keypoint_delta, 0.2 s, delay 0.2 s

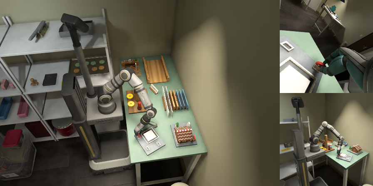R -25 1332 720, -3 100 -2, -88 -4 -48, 5, tips 12 27 105, 13 52 106, 6 37 56. Base. Camera 2243, -1 77 64, 100 1 0

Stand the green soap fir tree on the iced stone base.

R506454509503500503496499497t500499500i500502500m500501505
